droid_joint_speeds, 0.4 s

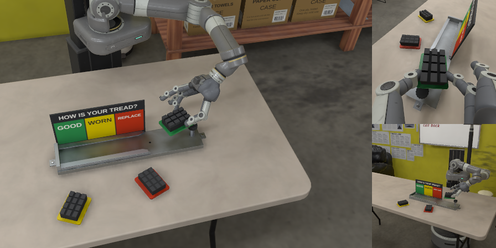R joints -65 98 -99 90 24 97 125, 621 9 124, -2 -74 -67, -100 -1 5, 50, tips 0 -39 175, 30 95 176, 0 34 177, -30 95 176. Torso joints 809. Base. Camera 1528 -684 1301, -54 42 -73, 57 82 5

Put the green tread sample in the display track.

[0.41, 0.08, 0.09, -0.47, -0.25, 0.51, 0.37, 0.77, 0.000, 0.000, 0.000, 0.000, 0.000, 0.000, 0.000, 0.000, 0.000, 0.000, 0.000, 0.000, -0.001, 0.000, 0.000, 0.000]
